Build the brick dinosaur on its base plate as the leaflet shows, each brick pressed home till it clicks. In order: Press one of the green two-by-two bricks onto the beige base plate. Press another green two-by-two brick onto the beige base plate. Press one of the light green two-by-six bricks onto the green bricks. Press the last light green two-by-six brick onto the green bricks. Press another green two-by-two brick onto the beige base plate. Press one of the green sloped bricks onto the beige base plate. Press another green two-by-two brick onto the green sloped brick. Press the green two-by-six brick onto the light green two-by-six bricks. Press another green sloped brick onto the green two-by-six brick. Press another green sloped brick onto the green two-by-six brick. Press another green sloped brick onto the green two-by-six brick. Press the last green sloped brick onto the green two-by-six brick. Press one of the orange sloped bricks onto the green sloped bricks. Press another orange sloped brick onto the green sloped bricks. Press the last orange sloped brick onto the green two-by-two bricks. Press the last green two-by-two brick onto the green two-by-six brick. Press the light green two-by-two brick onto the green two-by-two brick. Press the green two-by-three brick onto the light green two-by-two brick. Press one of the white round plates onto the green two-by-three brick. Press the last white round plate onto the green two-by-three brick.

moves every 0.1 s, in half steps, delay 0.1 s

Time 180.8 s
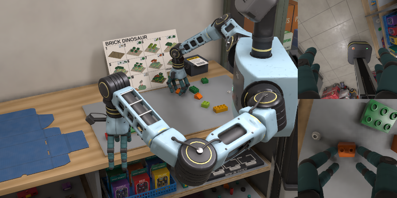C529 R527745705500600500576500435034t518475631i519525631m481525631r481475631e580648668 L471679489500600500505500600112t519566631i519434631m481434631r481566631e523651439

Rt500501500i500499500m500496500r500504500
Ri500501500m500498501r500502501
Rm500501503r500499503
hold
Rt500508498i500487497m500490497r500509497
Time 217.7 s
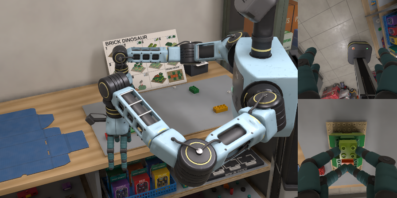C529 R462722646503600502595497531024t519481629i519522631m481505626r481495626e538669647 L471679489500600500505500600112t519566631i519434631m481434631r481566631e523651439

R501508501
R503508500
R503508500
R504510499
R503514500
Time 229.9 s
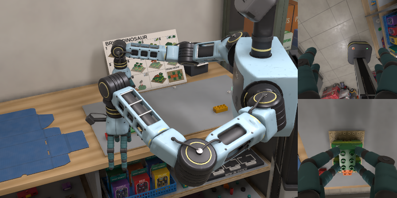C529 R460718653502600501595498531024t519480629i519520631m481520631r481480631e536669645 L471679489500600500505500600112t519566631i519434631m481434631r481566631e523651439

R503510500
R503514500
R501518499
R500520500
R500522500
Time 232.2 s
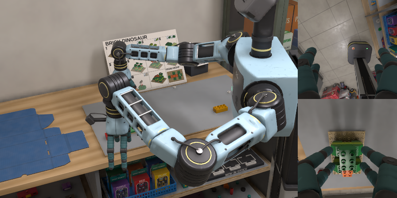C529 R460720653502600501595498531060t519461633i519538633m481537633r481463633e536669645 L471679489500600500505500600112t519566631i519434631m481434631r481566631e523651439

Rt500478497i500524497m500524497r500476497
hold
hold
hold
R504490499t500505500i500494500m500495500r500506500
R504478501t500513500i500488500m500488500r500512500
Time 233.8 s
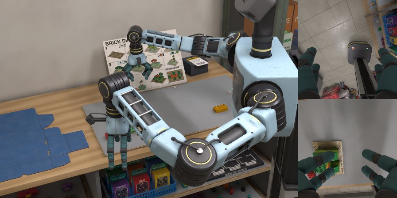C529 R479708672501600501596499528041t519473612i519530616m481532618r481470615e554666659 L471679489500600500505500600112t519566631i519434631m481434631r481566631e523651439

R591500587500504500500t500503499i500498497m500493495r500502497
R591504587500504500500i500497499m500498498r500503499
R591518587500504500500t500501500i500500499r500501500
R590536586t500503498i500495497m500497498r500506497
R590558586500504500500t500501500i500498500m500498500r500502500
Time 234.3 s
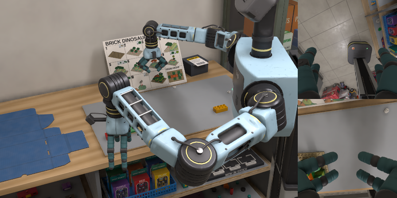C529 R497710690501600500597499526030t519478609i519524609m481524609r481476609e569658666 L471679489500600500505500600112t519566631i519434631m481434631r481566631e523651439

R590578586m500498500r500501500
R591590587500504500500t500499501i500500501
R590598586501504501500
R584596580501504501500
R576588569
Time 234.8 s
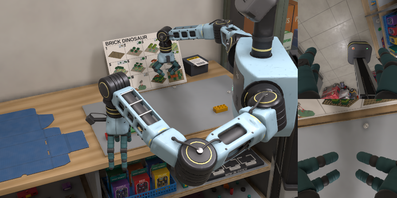C529 R513725707501600499597500524027t519478609i519522609m481522609r481479609e577653668 L471679489500600500505500600112t519566631i519434631m481434631r481566631e523651439

R558572550
R538554530
R520532514
hold
R504504499
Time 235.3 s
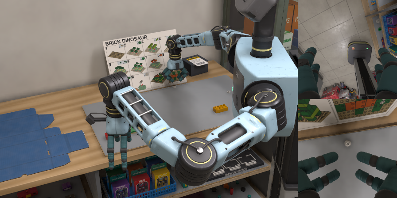C529 R524739718500600499597500523028t519478609i519522609m481522609r481479609e576660666 L471679489500600500505500600112t519566631i519434631m481434631r481566631e523651439

hold
hold
hold
R501516496500502500500
R500532497
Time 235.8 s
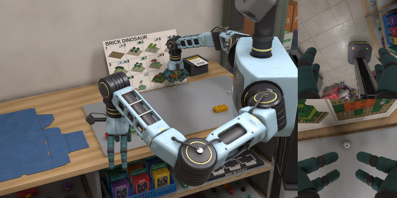C529 R524740718500600500597500522028t519478609i519522609m481522609r481479609e575660666 L471679489500600500505500600112t519566631i519434631m481434631r481566631e523651439

R500542497501502501500
R500542497m500499500
R503542497t500502499i500497498m500497498r500503498
R501540496t500504500i500496500m500496500r500503500
R503530497t500501499i500498499m500498499r500502499
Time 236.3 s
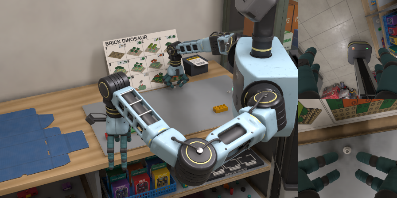C529 R524748718500600500598500521026t519479609i519521608m481521609r481479608e573666664 L471679489500600500505500600112t519566631i519434631m481434631r481566631e523651439

R501518496t500502501i500498501m500498501r500502501
R503510497t500501499i500498499m500498499r500502499
Rt500500501i500500501m500500501r500499501
Rt500501499i500497499m500497499r500502499
Rt500504501i500496501m500496501r500504501
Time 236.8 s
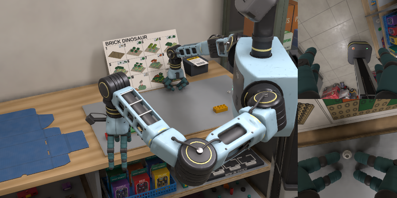C529 R524752718500600500598500521021t519481609i519518608m481518609r481482608e570669663 L471679489500600500505500600112t519566631i519434631m481434631r481566631e523651439

hold
Rt500504501i500496501m500496501r500504501
Rt500505500i500495500m500495500r500505500
Rt500505500i500495500m500495500r500505500
Rt500501500i500499500m500495500r500505500
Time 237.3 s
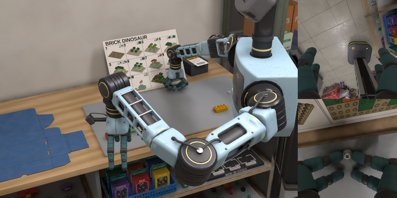C529 R524752718500600500598500521010t519487609i519513609m481512609r481487609e570669663 L471679489500600500505500600112t519566631i519434631m481434631r481566631e523651439

Ri500501500m500495500r500505500
Rt500499499m500495500r500505500
Rm500495500r500505500
Rt500502499i500497499m500499499r500501499
Rt500504498i500495497m500498497r500502497
hold
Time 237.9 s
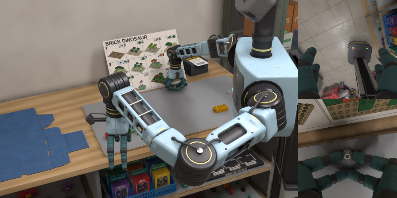C529 R524752718500600500598500521010t519487609i519513609m481506610r481493610e570669663 L471679489500600500505500600112t519566631i519434631m481434631r481566631e523651439

Ri500495497m500497497r500503497
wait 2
R501488499r500502499
R499472496
R489448486
R476426470
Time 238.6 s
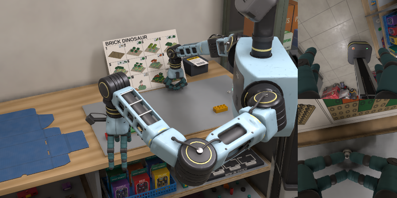C529 R524750718500600500598500521006t519489608i519511608m481506608r481493608e571668663 L471679489500600500505500600112t519566631i519434631m481434631r481566631e523651439

R459406447
R440392427500498500500
R427384412
R420384405497496500500
R417390402497496500500
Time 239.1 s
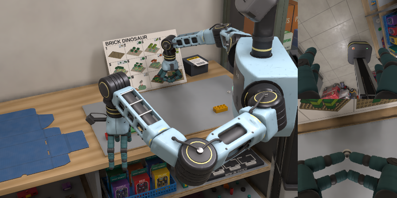C529 R515733709500600501598500522005t519489608i519511608m481506608r481493608e576656667 L472679489500600500505500600112t519566631i519434631m481434631r481566631e523651439

R416402403497496500500
R416424403
R415446402499496501500
R413468403
R412482402500496500500
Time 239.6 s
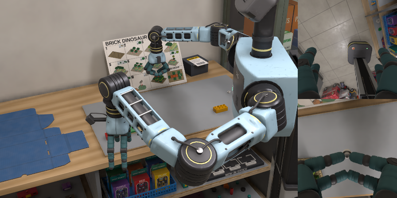C529 R499716690500600500597500524005t519489608i519511608m481506608r481493608e572658667 L471679489500600500505500600112t519566631i519434631m481434631r481566631e523651439

R412492402500496500500
R412496402500496500500
R413496403500496500500
R415496402500496500500
R415496402501496501500
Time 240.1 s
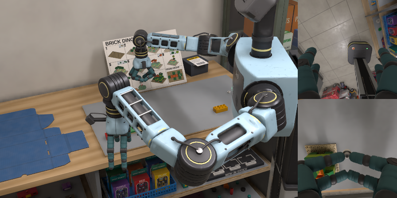C529 R481715671501600500596499527005t519489608i519511608m481506608r481493608e557667660 L471679489500600500505500600112t519566631i519434631m481434631r481566631e523651439

R416498403500496503500
R419502409500496503500
R426508416
R441512432
R459514450501498501500
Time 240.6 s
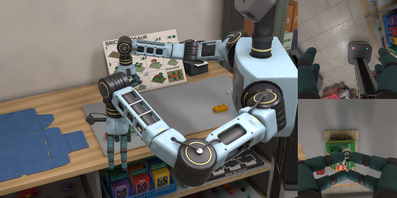C529 R464715653500600500596500529005t519489608i519511608m481506608r481493608e541669649 L471679489500600500505500600112t519566631i519434631m481434631r481566631e523651439

R478514472
R492512486
hold
hold
hold
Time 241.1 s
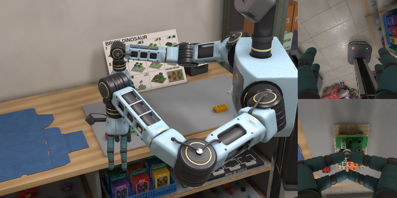C529 R459718647500600500595500530005t519489608i519511608m481506608r481493608e536670644 L471679489500600500505500600112t519566631i519434631m481434631r481566631e523651439

hold
R508504503
R513506504499498499500
R513508504
R510508504
R507510501
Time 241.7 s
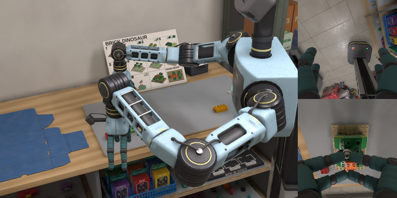C529 R460719647500600500595500531005t519489608i519511608m481506608r481493608e537670645 L471679489500600500505500600112t519566631i519434631m481434631r481566631e523651439

R503510500
R501510499
R501512499
R501512499
R503512500
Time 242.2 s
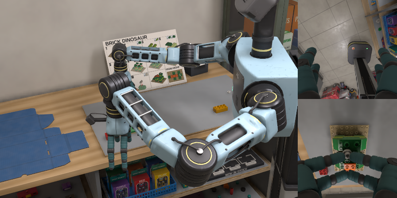C529 R460720648500600500595500531006t519489607i519511608m481506608r481493608e537671645 L472679489500600500505500600112t519566631i519434631m481434631r481566631e523651439

R503508500
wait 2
R503504500t500501500i500499500m500499499r500501499
R503502500t500500501i500500501m500499500r500499500
R503500500t500498500i500502500m500502500r500498500
Rt500495500i500505500m500505500r500496500
R503498500t500489500i500511500m500514500r500488500
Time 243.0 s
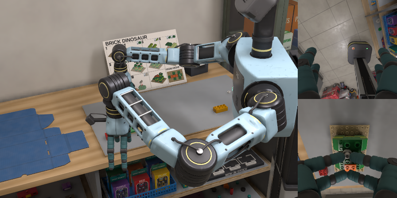C529 R460721647500600500595500531007t519488608i519511607m481507608r481492608e537671644 L471679489500600500505500600112t519566631i519434631m481434631r481566631e523651439

Rt500490501i500512501r500488501
R504488499t500495501m500510501
R504478499i500504502e497498497
R510464501500502500500i500500501e503496503
R521452507500508500500t500499500i500499501m500502500r500498500e510494513
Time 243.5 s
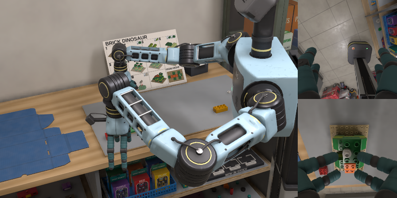C529 R460720648501600500595499531028t519479609i519523608m481520609r481480609e537671645 L471679489500600500505500600112t519566631i519434631m481434631r481566631e523651439

R554448520500518500500e542498537
R587450535500532500500e573502557
R624464552500544500500m500501500r500499500
R649478564499554499500
R663490569499560499500
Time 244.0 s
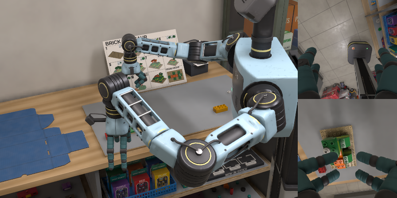C529 R474711654499600500599501513028t519478609i519522609m481522609r481478609e547671653 L471679489500600500505500600112t519566631i519434631m481434631r481566631e523652439

R668494571499560499500
R648494559499552499500
R621492543499542496500e599276535
R602492532499536496500e555270502
R604492535499540496500
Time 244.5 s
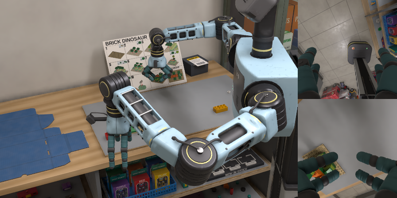C529 R502711667499600500598501478028t519478609i519522609m481522609r481478609e578649668 L472678490500600500505500600112t519566631i519434631m481434631r481566631e522652439

R628494551499550499500
R654498565497558500500
R670506574499564501500
R676520576499566501500
R675542575500566500500
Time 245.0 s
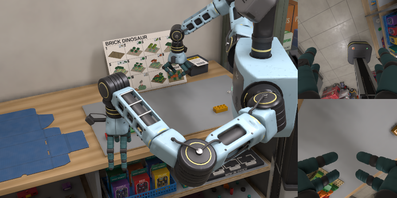C529 R528711677499600500585500447028t519478609i519522609m481522609r481478609e589615662 L471679489500600500505500600112t519566631i519434631m481434631r481566631e523652439

R670562574500564500500
R669582572500564497500
R671594571500564497500
R672602569501562499500
R668602568503560497500
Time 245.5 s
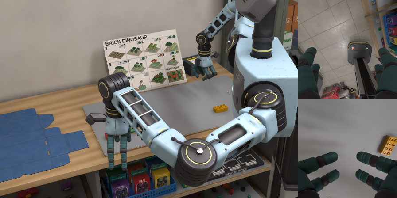C529 R560725692499600498554499416028t519478609i519522609m481522609r481478609e598612658 L471679489500600500505500600112t519566631i519434631m481434631r481566631e522652439

R654596562503554497500
R627582552503546497500
R589562536503532497500
R554542520
R527522510503508497500
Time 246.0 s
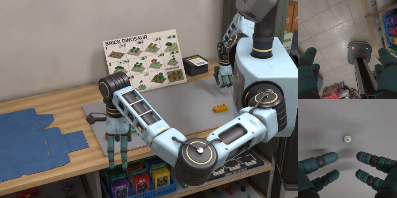C529 R586742703499600499524499403028t519478609i519522609m481522609r481478609e602623662 L472679489500600500505500600112t519566631i519434631m481434631r481566631e522652439

hold
R506502500
hold
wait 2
R501512496
R504526493i500499500r500501500
